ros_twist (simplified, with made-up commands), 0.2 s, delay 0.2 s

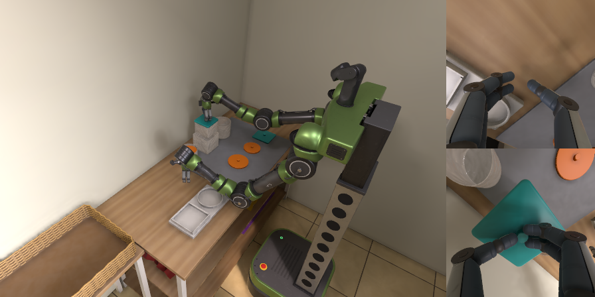R 791 -79 1021, -5 4 -100, -81 58 6, 8, tips 0 -13 128, 12 12 131, -12 13 131. L 643 285 885, 0 0 -100, 58 -82 0, 21, tips 0 20 145, 12 -18 146, -12 -18 146. Base. Camera -120 1135 2009, 42 -66 -63, -82 -57 5

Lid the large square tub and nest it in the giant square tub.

right_twist: {linear: {x: -0.001, y: -0.002, z: -0.156}, angular: {x: 0.00, y: 0.00, z: 0.00}}
right_gripper: {position: 0.000}
right_thumb: {thumb_x: 0.000, thumb_y: -0.006, thumb_z: 0.003}
right_index: {index_x: 0.000, index_y: -0.006, index_z: -0.009}
right_middle: {middle_x: 0.000, middle_y: 0.000, middle_z: 0.000}
left_twist: {linear: {x: 0.000, y: 0.000, z: 0.000}, angular: {x: 0.00, y: 0.00, z: 0.00}}
left_gripper: {position: 0.021}
left_thumb: {thumb_x: 0.000, thumb_y: 0.000, thumb_z: 0.000}
left_index: {index_x: 0.000, index_y: 0.000, index_z: 0.000}
left_middle: {middle_x: 0.000, middle_y: 0.000, middle_z: 0.000}
cmd_vel: {linear: {x: 0.000, y: 0.000}, angular: {z: 0.00}}
